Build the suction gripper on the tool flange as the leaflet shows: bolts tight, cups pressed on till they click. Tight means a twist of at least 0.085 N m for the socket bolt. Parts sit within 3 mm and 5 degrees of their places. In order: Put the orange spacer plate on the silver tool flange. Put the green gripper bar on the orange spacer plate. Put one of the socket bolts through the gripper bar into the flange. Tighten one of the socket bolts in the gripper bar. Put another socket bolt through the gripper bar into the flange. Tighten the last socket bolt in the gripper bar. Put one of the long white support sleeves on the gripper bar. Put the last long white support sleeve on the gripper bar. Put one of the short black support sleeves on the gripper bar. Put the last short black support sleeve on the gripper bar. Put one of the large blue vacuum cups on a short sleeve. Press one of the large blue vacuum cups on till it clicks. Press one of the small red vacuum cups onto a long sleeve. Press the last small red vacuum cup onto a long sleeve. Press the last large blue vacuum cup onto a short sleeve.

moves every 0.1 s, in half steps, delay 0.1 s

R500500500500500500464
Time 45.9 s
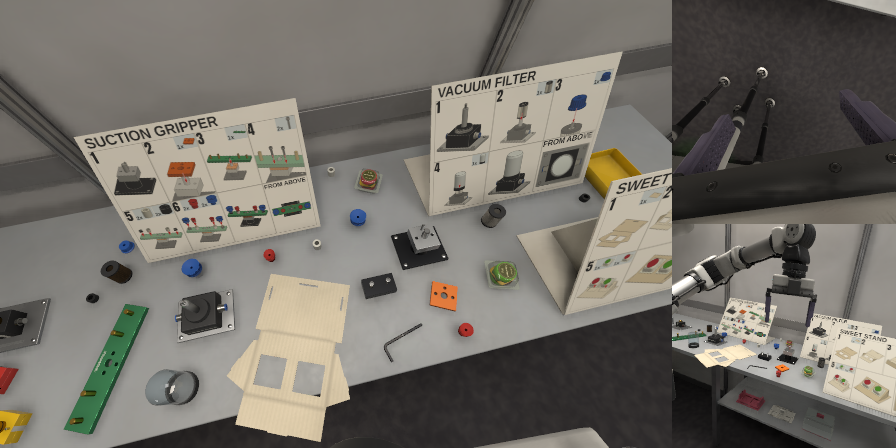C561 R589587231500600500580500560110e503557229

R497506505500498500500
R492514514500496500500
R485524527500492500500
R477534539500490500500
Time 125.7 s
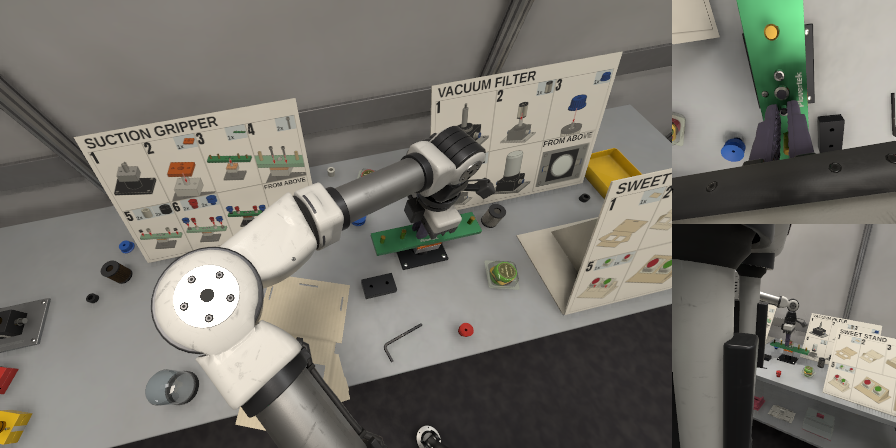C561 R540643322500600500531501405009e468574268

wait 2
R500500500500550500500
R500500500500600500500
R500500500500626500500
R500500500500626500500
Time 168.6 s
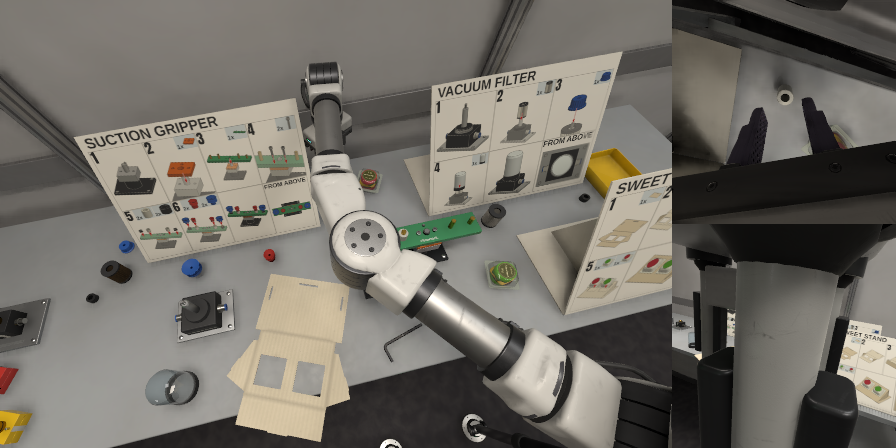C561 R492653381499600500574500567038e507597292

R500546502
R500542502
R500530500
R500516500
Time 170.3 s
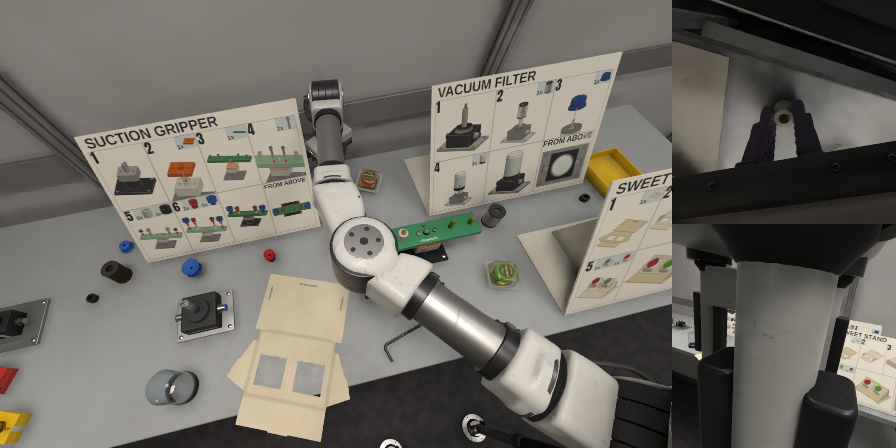C561 R493660382500600501574500567019e507600291

R526444479
R540454466
R555462455
R565466445
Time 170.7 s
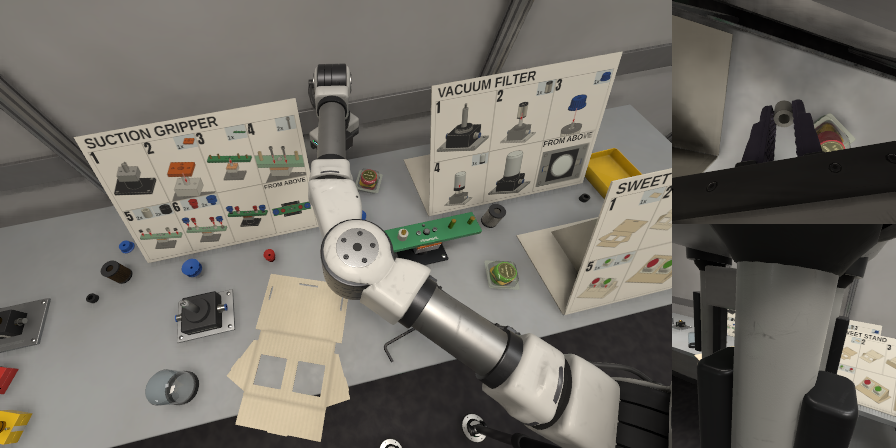C561 R499650376499600501574500567019e502595284

R574466439
R579464436e477488453
R583464433e479492455
R583464431e485484462
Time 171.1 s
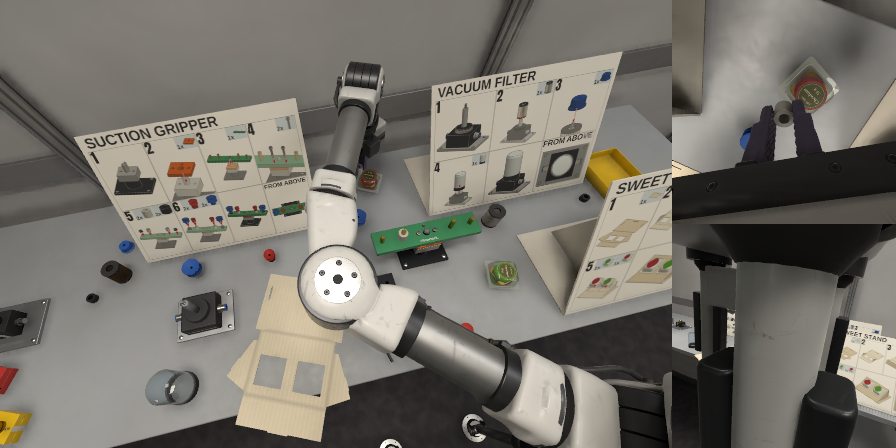C561 R514643364499600501574500567019e496592273

R581462432e487480466
R581464434
R581464434
R583464433
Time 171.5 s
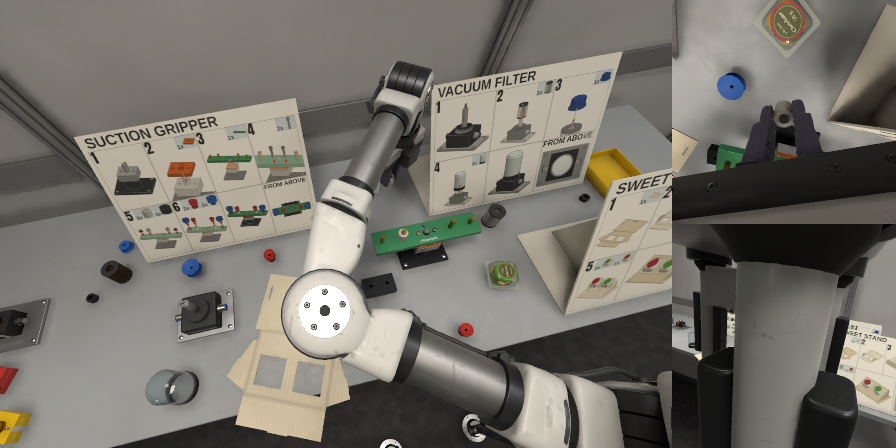C561 R529636351499600501574500567019e494589268

R581464434
R577464436
R569470444
R560474452
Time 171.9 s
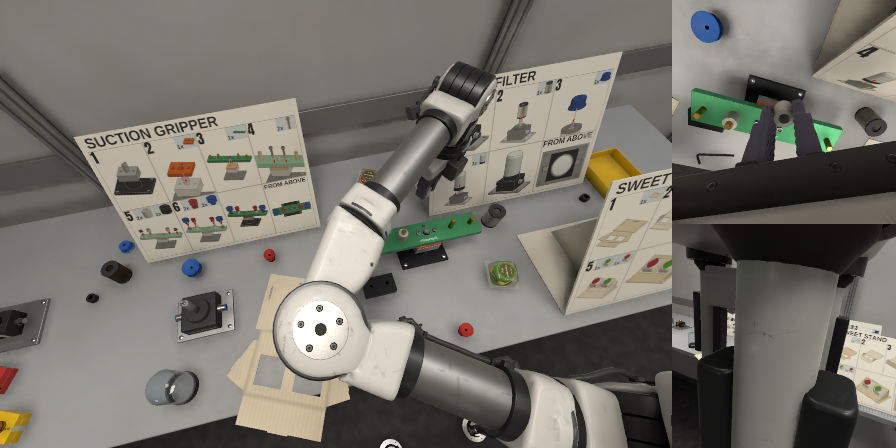C561 R547628336499600501574500567019e494583263

R551484460
R545496467
R532516476
R521534484
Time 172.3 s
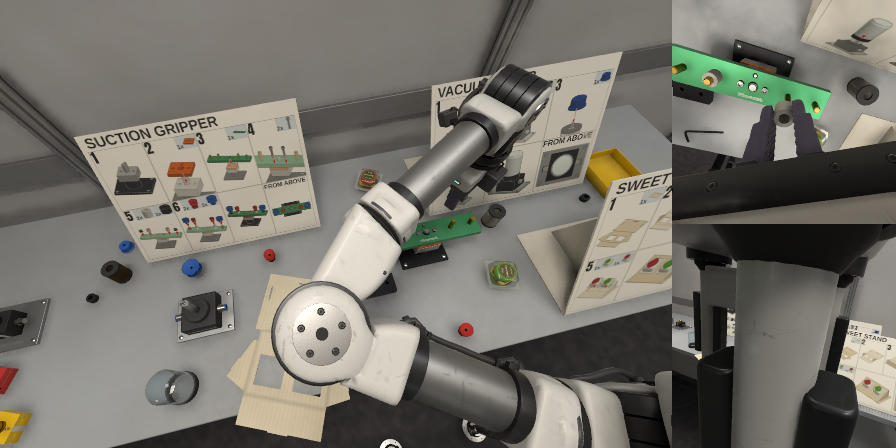C561 R557626328500600501574500567019e494582264

R509538492
R504530497
R500518500
hold
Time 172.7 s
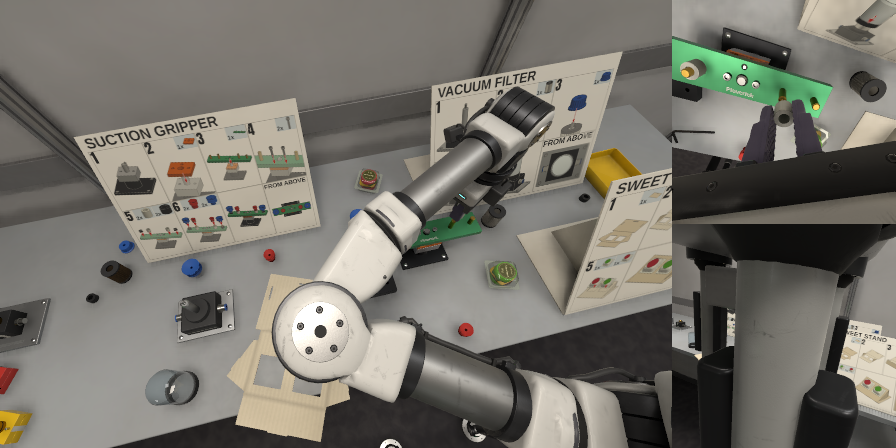C561 R558633326500600500574500567019e493585264

hold
hold
hold
R498508500
R498516500
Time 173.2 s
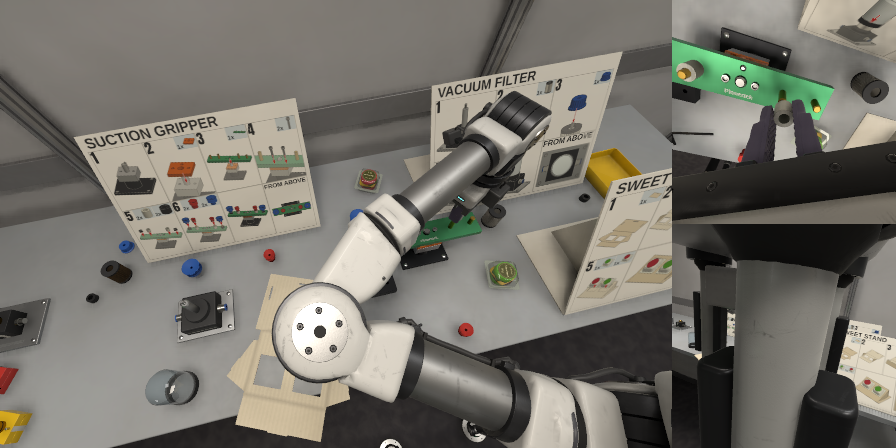C561 R558633327500600500574500567019e493585264

R498518498498500502500
R498516498
R500518500
R500520500
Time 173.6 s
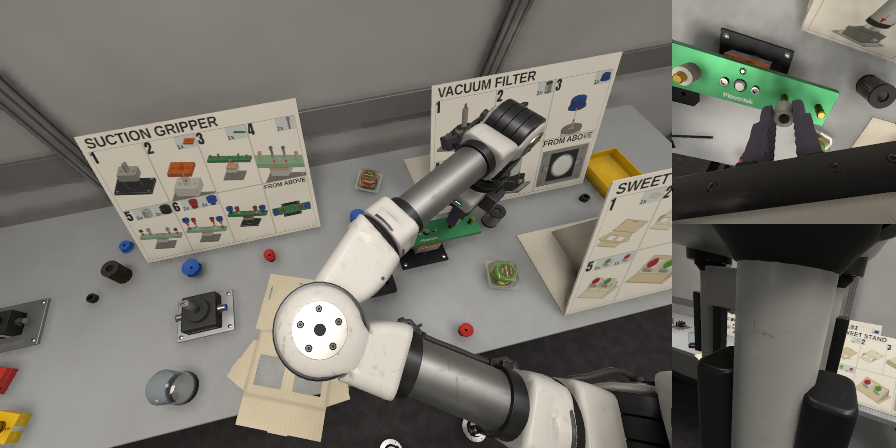C561 R558637326499600500574501567019e493586264

R500522500
R500524500
R500524500
R500520500
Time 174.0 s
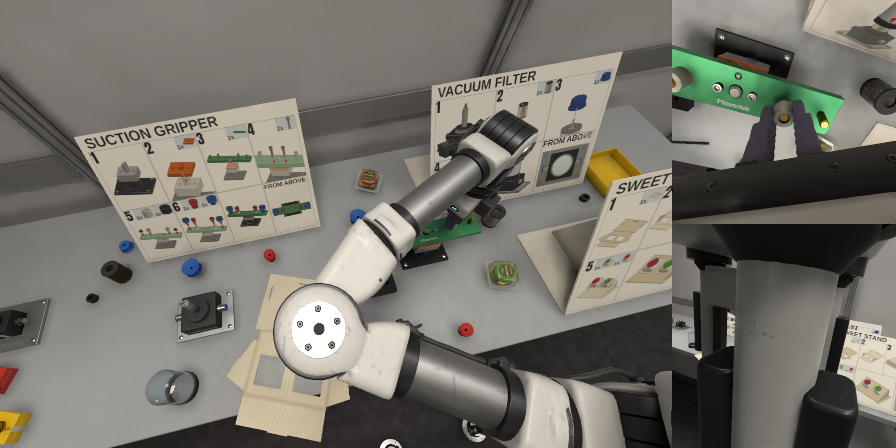C561 R558642326499600500574501567019e493588264

R500512500
hold
hold
R500500500500500500511
hold
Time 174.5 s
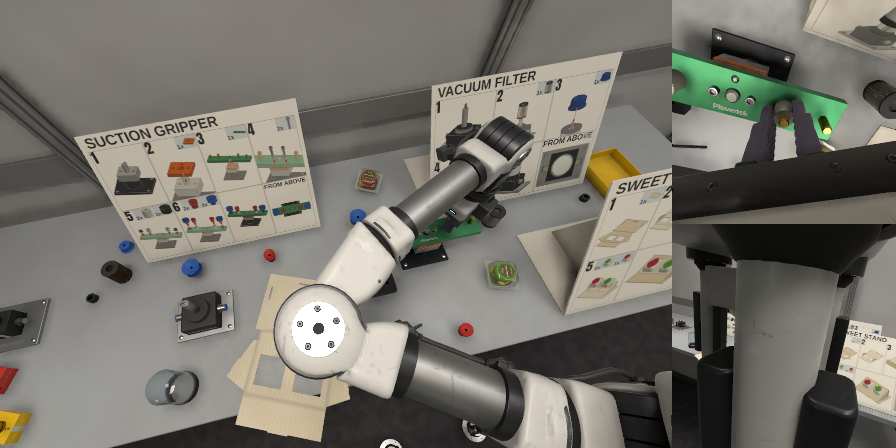C561 R558644326499600500574501567019e493589264

hold
hold
R500498500
R500488500
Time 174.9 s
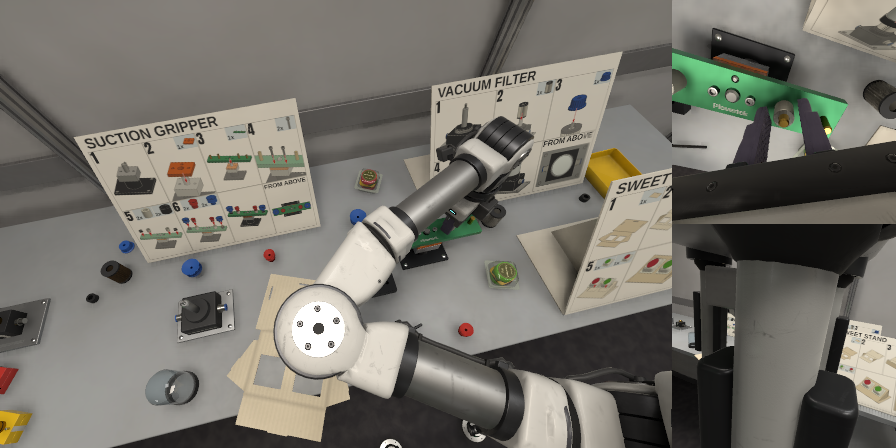C561 R558643326499600500574501567030e493589264

R500474500
R502456502500502500500
R507448503500506500508
R519452513500512500500
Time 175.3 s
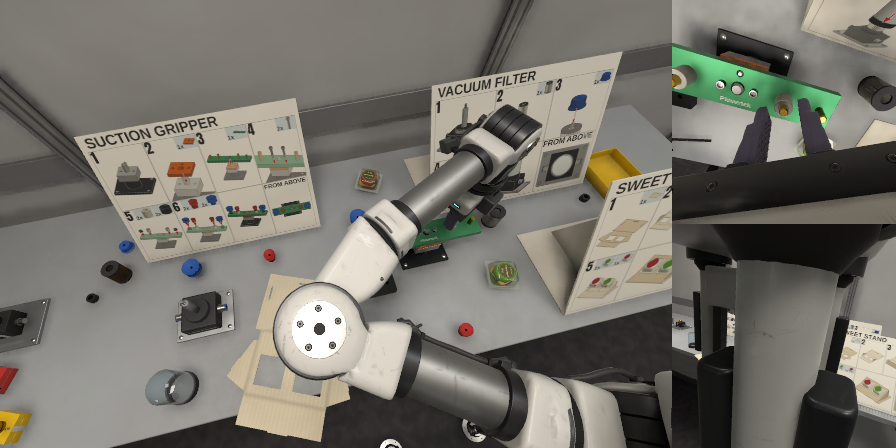C561 R558637327499600500575501566030e493587264

R531464525500516500500
R543484535500520500500
R553500541500524500500
R567512550500528498500
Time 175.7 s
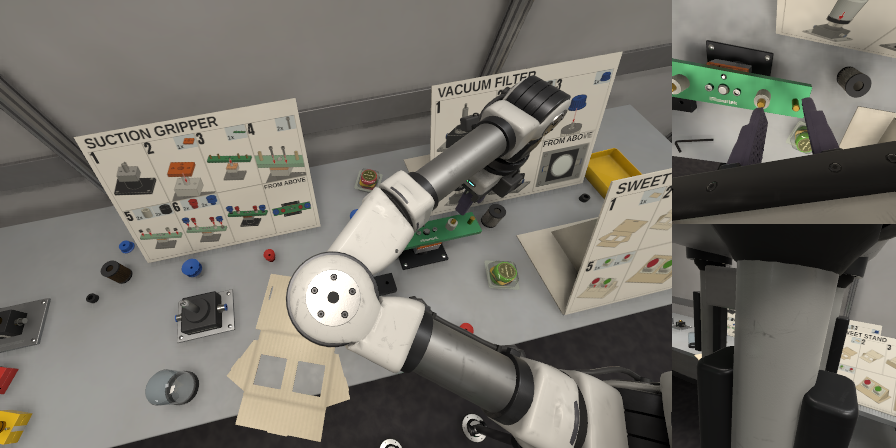C561 R565631332499600500582501557038e497583271

R578514558500532498500
R587518563500536500500
R593516562500538500500
R596518557500540500500
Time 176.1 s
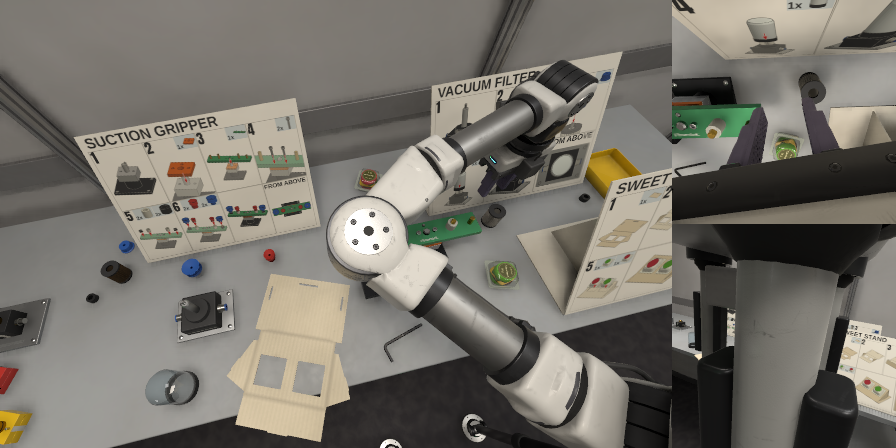C561 R584635345499600499595501532038e510584294

R601518550502540500500
R604518543502538500500
R607516537502538500500
R609516528500538500500
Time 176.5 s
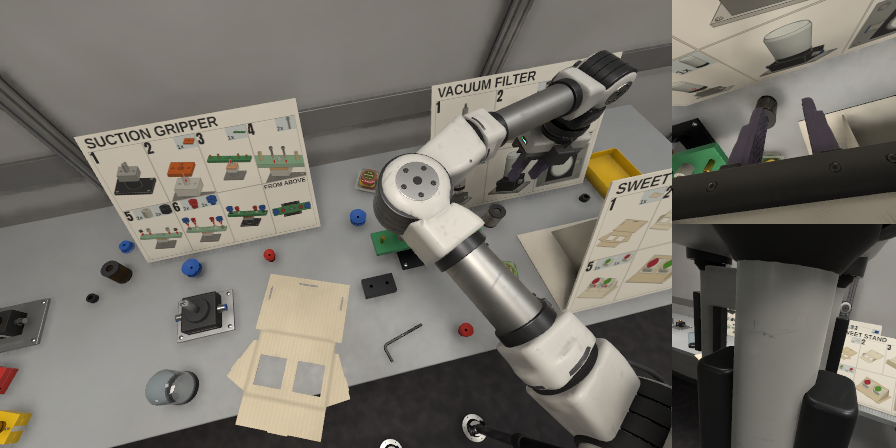C561 R605638354499600500600501505038e527586310

R612516520500538500500
R612518511500538498500
R613518505502538498500
R610516501502538500500
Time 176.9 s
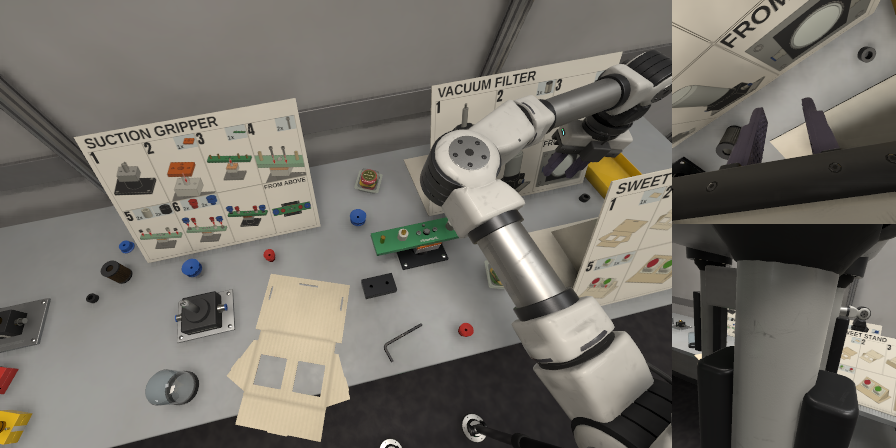C561 R625641357499600499598501481038e541588318

R604514499500536500500
R591516497500530500500
R575520498500526498500
R557532497502524498500
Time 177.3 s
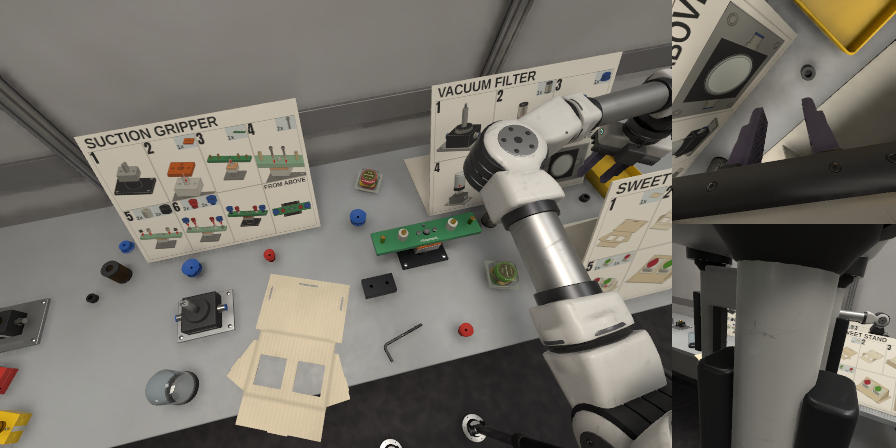C561 R646644356499600499591501459038e560589324

R538542499502522500500
R520542498500516500500
R508532499
R500518500
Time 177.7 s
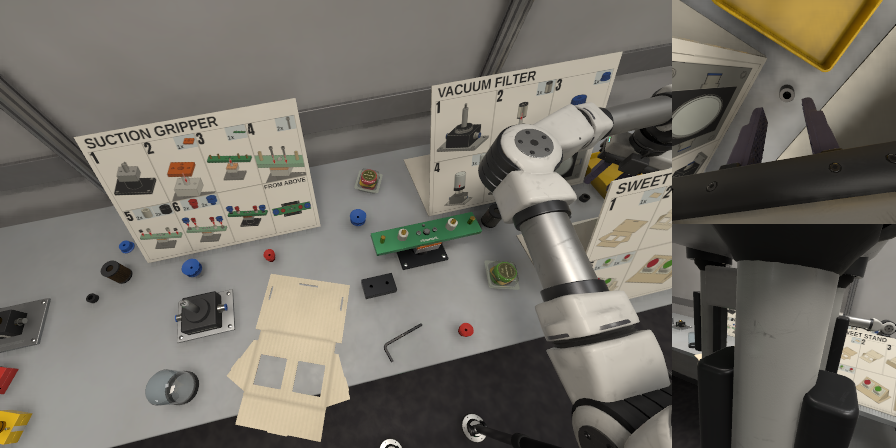C561 R653653356499600499584501446038e568594326

R498508500502502500500
hold
R500500500500500500500
hold
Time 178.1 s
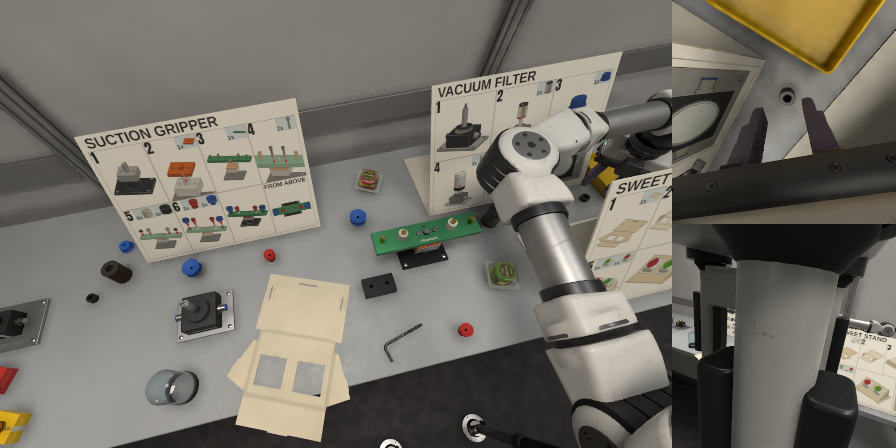C561 R653654356499600500584501446038e567595326

hold
R500510498
R502524498
R504538497
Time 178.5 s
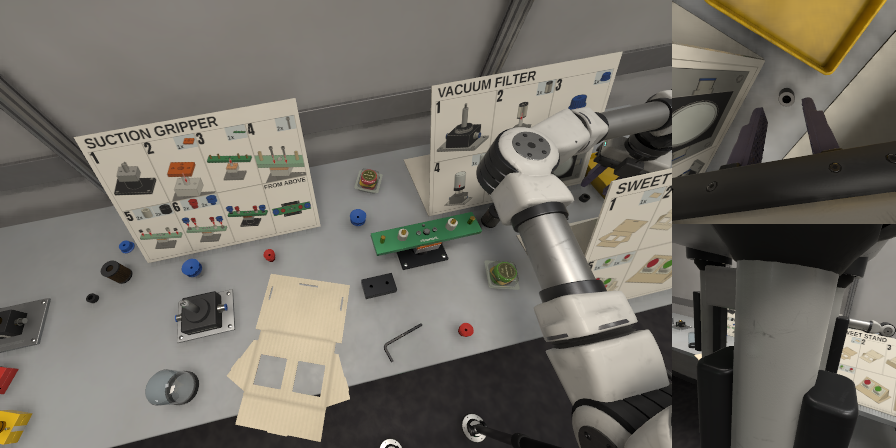C561 R653655356499600500584501446038e568595326

R503544495500500498500
R502540498
R500530498
R500514500
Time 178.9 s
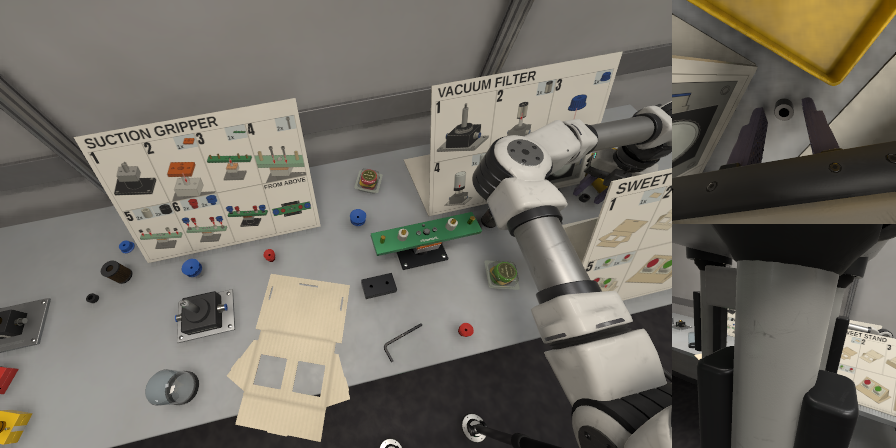C561 R653663355500600500584500446038e567599326

R500506500
hold
R500500500500500500462
hold
hold
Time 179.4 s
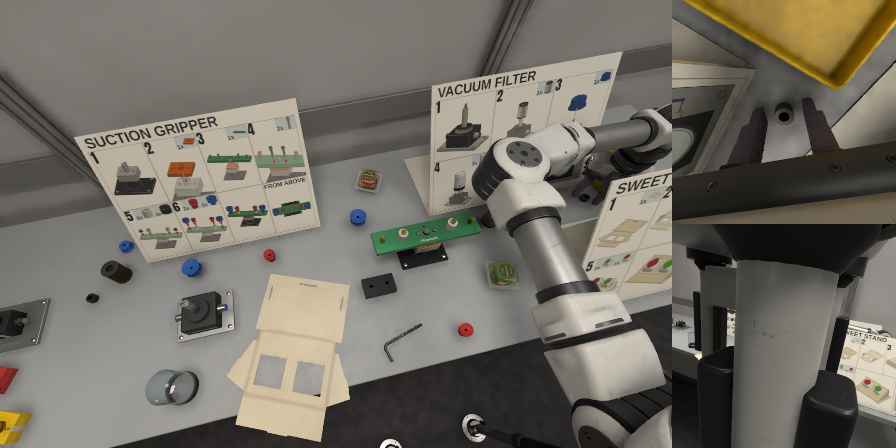C561 R653664355500600500584500446038e567600326

R500500500
hold
hold
R500494500
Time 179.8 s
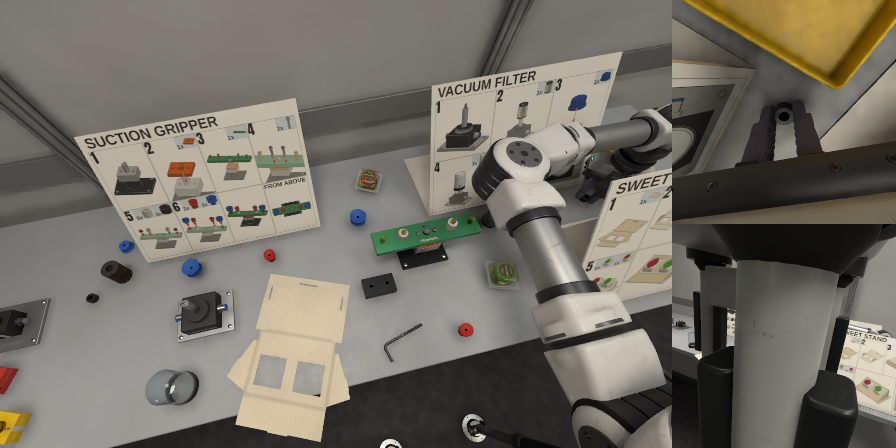C561 R653664355500600500584500446019e567600326

R500480500
R500462500
R500444500
R500426500e502472500
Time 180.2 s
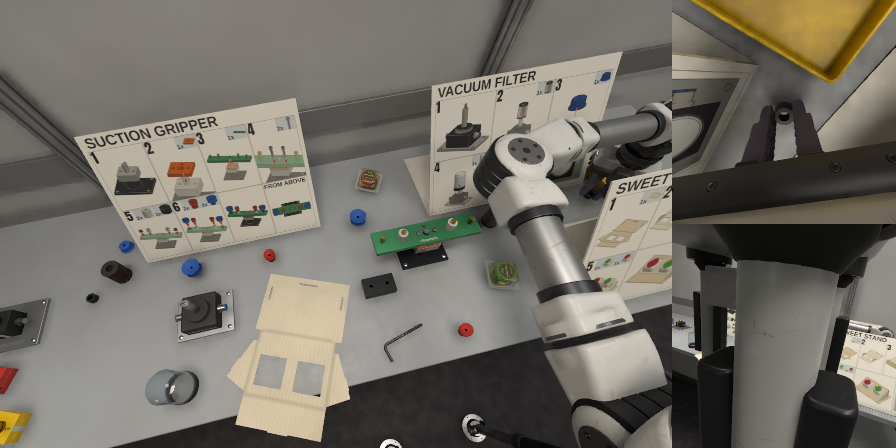C561 R653657355500600500584500446019e567596326

R500410500
R500400500
R500396500
R500406500
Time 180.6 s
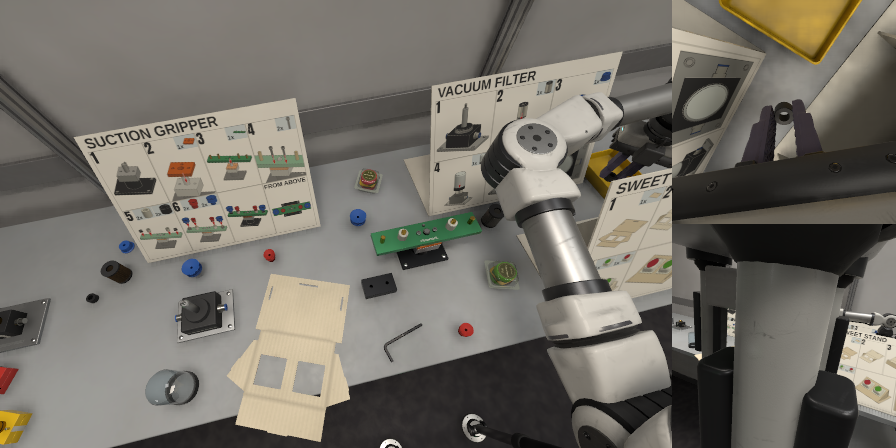C561 R653638355500600500584500446019e568588325

R500420502
R500440502
R500456500
R502474500
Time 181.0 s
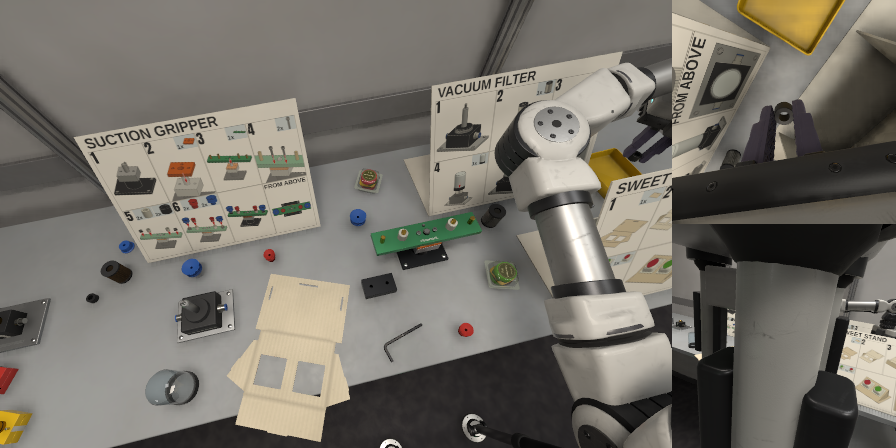C561 R653624355500600500584500446019e569581324

hold
R500498500
hold
hold
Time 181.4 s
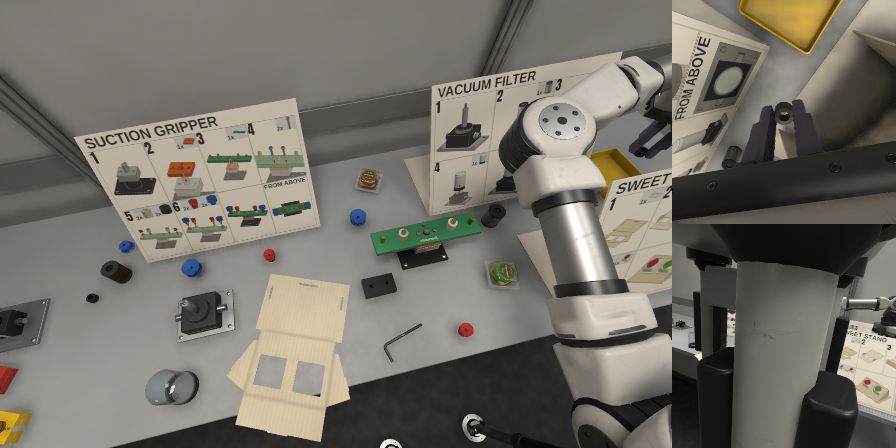C561 R653623355500600500584500446019e570580324

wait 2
B500503500
B500507500
B500512500
B500516500
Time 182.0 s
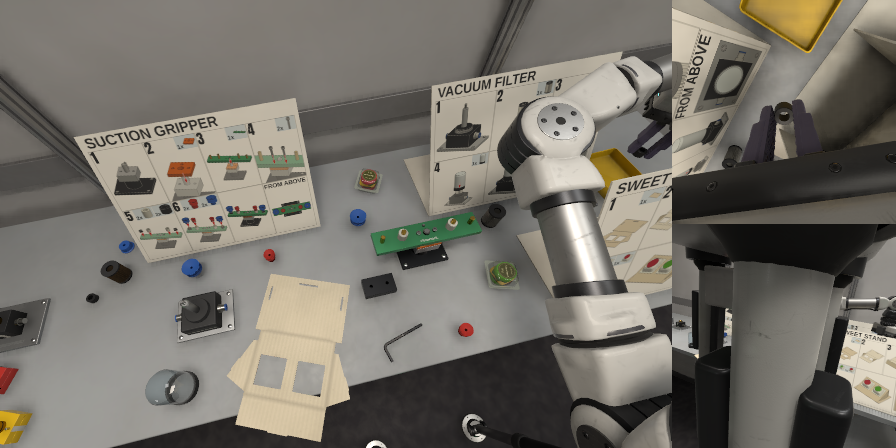C561 R652623355500600500584500446019e568580324

B500521500
B500525499
B500529499
B500533499
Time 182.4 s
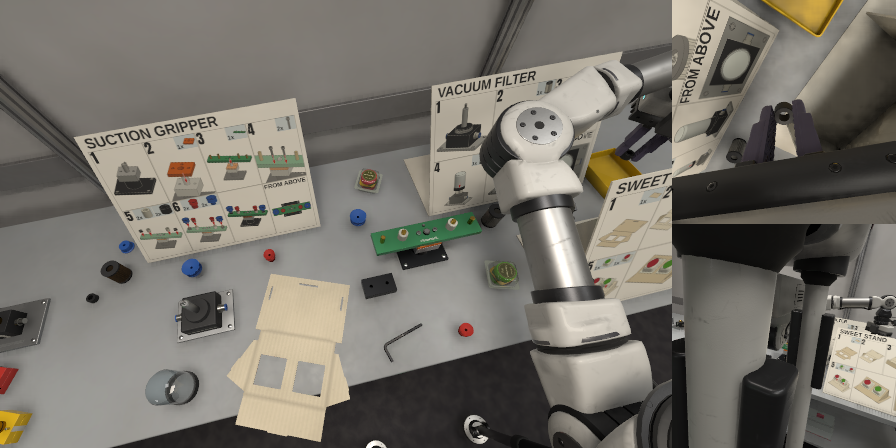C561 R644623353500600500584500446019e561580322

B500536500
B500539499
B500541499
B500543499
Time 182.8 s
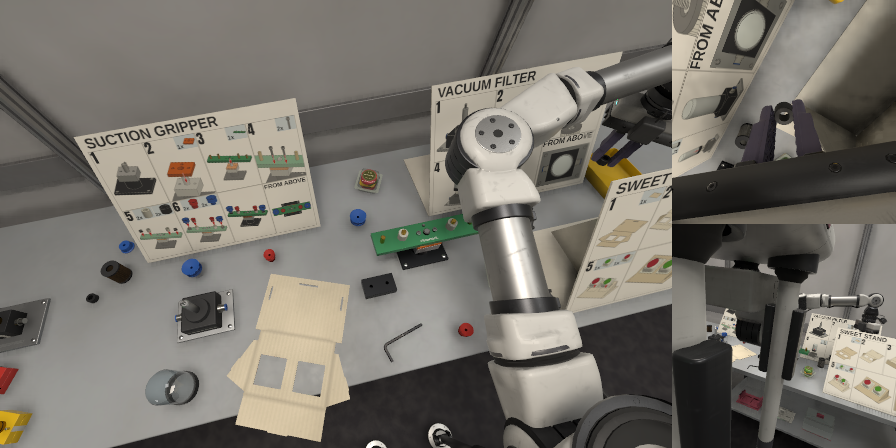C561 R629623349500600500584500446019e543580318

B500545500
B500546499
B500546499
B500546499
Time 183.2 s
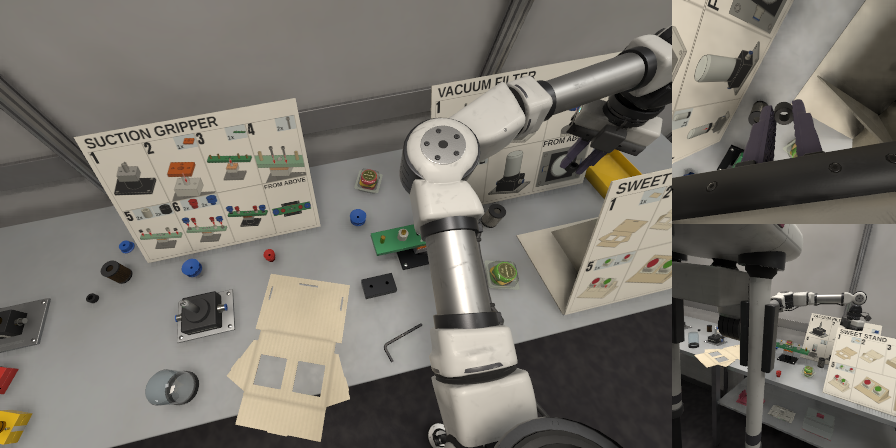C561 R611623345500600500584500446019e525580314

B500545499
B500544499
B500542499
B500540500
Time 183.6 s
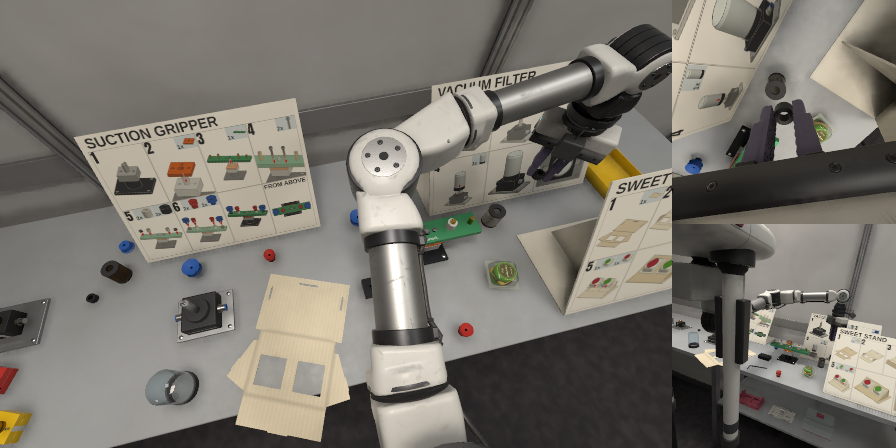C561 R595623342500600500584500445019e512580311

B500538500
B500535500
B501531499
B501527499
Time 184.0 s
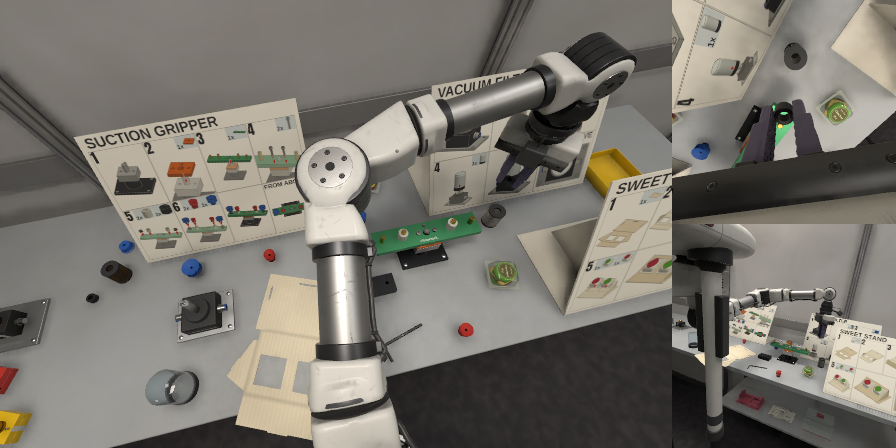C561 R579623338500600500584500445019e493580308

B500523499
B500519500
B500514500
B500509500
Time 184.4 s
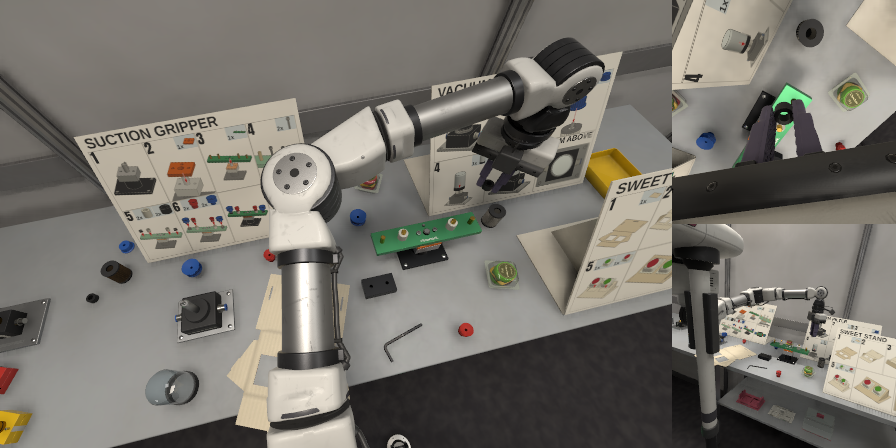C561 R571623336500600500584500445019e487580306

hold
hold
hold
hold
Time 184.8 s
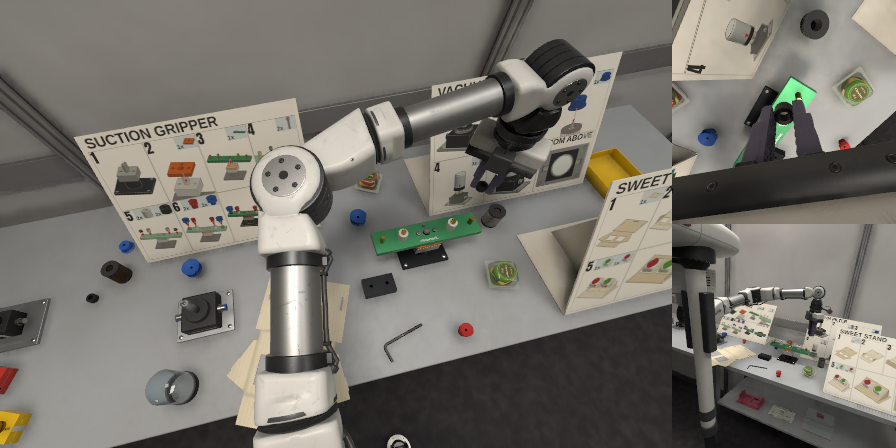C561 R569623336500600500584500445019e485580306

hold
R500506492
R499516484
R499526476
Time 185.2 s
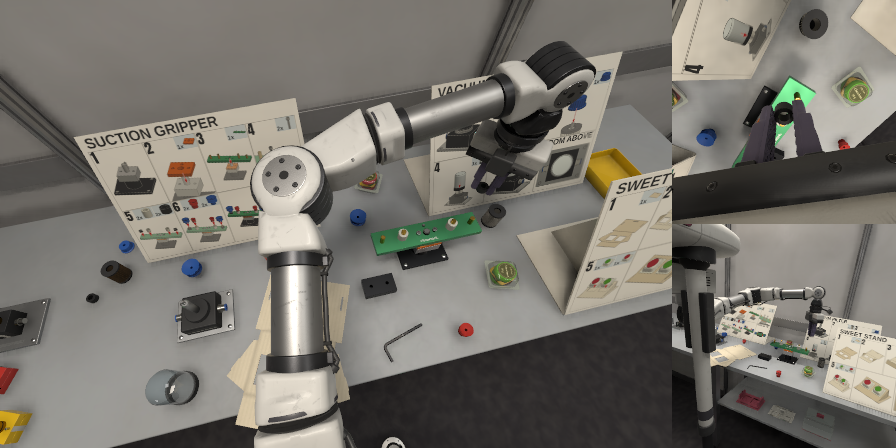C561 R569624335500600500584500445019e484580306

R499532472
R499538474
R499540482
R498534490
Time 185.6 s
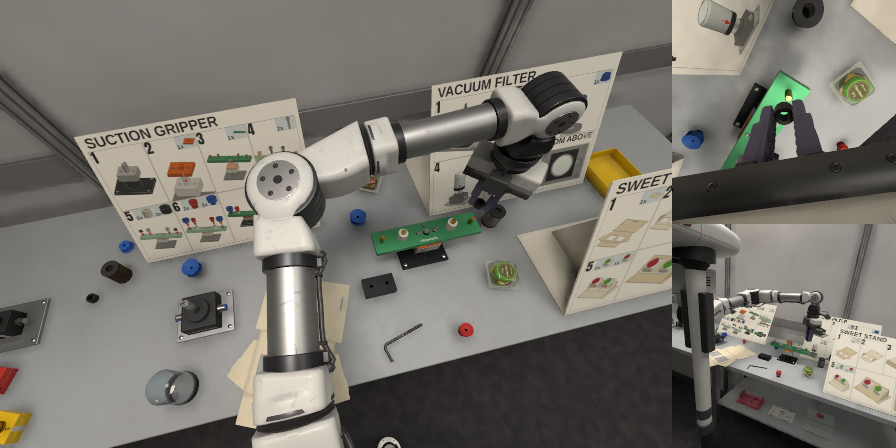C561 R568631330500600500584500445019e482583306

R499526496
R500514500
hold
hold
